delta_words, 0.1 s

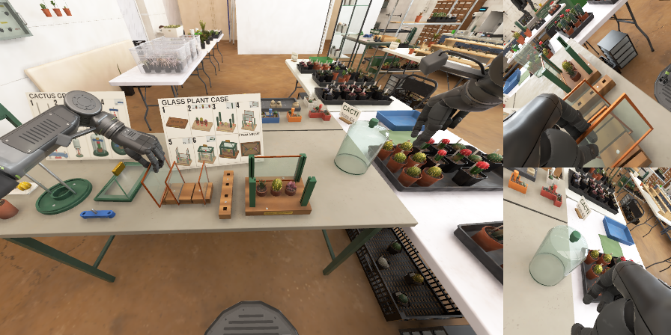R 413 235 354, 0 100 0, 47 0 88, 16, tips 15 25 124, 15 69 126, 6 43 74, -10 40 66, -22 39 60. L -318 380 391, 8 100 0, -99 8 11, 0, tips 15 -41 124, 21 -56 125, 4 -54 125, -12 -50 122, -28 -51 110. Base. Head -1 40. Camera 535, 0 69 72, 100 0 0

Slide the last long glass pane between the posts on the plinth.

R right 0 tipaway 0 open 1t500500500i500499500m500500500r500500500l500500500 L up 50 near 1 ccw 7t501489496i500506498m500502499r500502499l500500500 E500500
